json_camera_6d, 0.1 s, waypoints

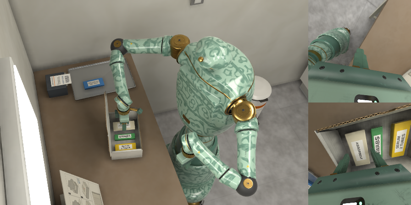R -166 113 1937, -6 59 81, 13 81 -58, 64. L 158 305 1706, -1 64 77, -82 43 -37, 0. Base. Camera 1705, 5 -58 -81
{"right": {"position": [-0.166, 0.113, 1.937], "rotation": [0.989, -0.070, 0.130, 0.133, 0.806, -0.576], "gripper": 0.064}, "left": {"position": [0.158, 0.305, 1.706], "rotation": [0.566, 0.635, -0.526, -0.824, 0.428, -0.371], "gripper": 0.000}, "base": [0.000, 0.000, 0.000]}

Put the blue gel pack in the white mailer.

{"right": {"position": [-0.156, 0.073, 1.887], "rotation": [0.989, -0.076, 0.128, 0.136, 0.807, -0.574], "gripper": 0.065}, "left": {"position": [0.158, 0.305, 1.707], "rotation": [0.567, 0.635, -0.524, -0.824, 0.428, -0.372], "gripper": 0.000}, "base": [0.000, 0.000, 0.000]}
